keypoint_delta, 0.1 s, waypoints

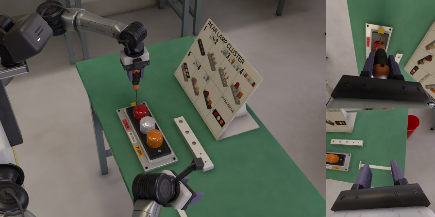R 83 917 615, 57 69 44, 61 0 -79, 48. L -91 947 1140, 0 100 0, 94 0 35, 31. Base. Camera 1979, 1 70 71, 100 -1 0

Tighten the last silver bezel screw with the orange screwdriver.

R500500499499499502500499503 L500504499471501487528500515 B500500500
